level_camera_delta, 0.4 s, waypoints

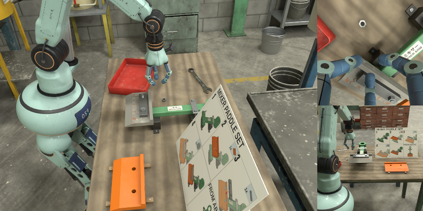R -32 629 969, 0 100 2, 24 1 -97, 30, tips 0 -23 146, 20 11 147, -20 12 147. Base. Camera 783, -3 62 78, 100 4 0

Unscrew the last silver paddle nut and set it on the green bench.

R470500426500573500501t500500500i500501500m499500500
